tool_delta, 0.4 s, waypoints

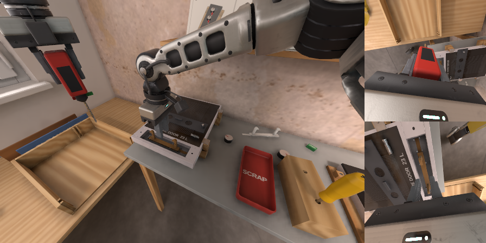R -66 289 295, -1 100 0, -45 0 -89, 23. L -302 117 326, 0 100 0, 76 0 65, 42. Base. Head 0 40. Camera 427, 0 64 77, 100 0 0

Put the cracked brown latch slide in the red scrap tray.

R500499559500500500500 L500500499500500500490 B500500500
